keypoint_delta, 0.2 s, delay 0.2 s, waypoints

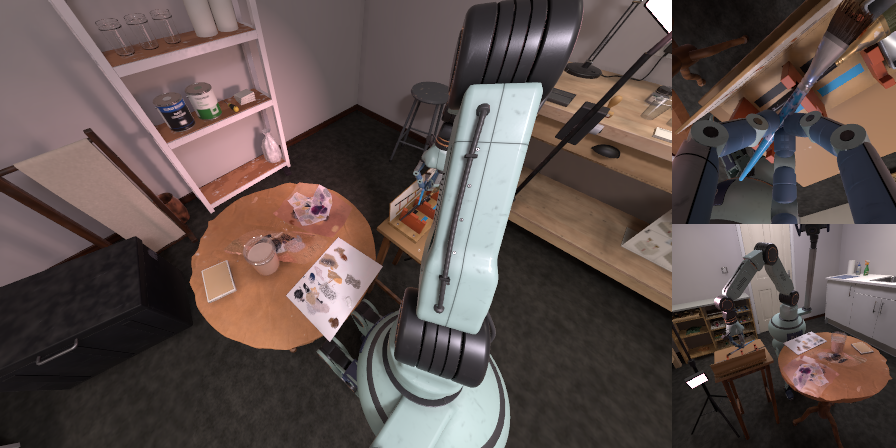R 305 546 540, -5 100 -8, 91 1 -42, 2, tips 0 -13 147, 7 4 146, -5 4 146. Base. Head -45 55. Camera 665, 0 82 57, 100 0 0

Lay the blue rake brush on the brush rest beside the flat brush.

R578530494501499504486499498t500506498i494496496m506496496 B500500500 E500500
